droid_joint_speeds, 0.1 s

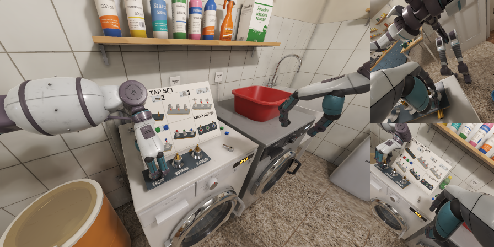R joints 153 94 -91 125 102 -75 4, 548 -418 201, -1 0 -100, 87 50 0, 47, tips 21 24 153, 30 91 155, 6 92 155. L joints 132 42 -93 111 131 -83 -84, 559 58 58, 1 -2 -100, 86 50 0, 22, tips 24 -37 153, 30 -79 154, 5 -79 154. Torso joints 292. Base. Head -8 31. Camera 264 -12 414, 85 -11 -52, -13 -99 0

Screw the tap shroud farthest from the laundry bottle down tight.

[0.01, -0.01, 0.01, -0.01, 0.01, -0.01, 0.00, 0.61, 0.000, 0.000, 0.000, 0.000, 0.000, 0.000, 0.000, 0.000, 0.000, 0.13, -0.46, -0.14, -0.18, -0.06, -0.95, -1.52, 0.96, 0.000, 0.000, 0.000, 0.000, 0.000, 0.000, 0.000, 0.000, 0.000, -0.010, 0.000, 0.000, 0.00, 0.00, 0.00]
